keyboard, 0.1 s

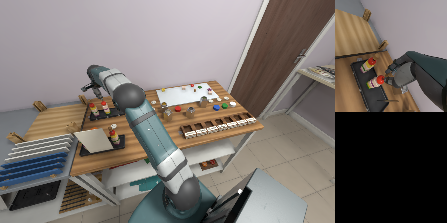R -437 502 655, 2 100 0, -68 1 74, 9, tips 15 35 124, 24 57 125, 6 61 125. Base. Head -42 44. Camera 1521, 0 69 72, 100 0 0

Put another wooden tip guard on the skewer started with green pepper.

> f2 x9
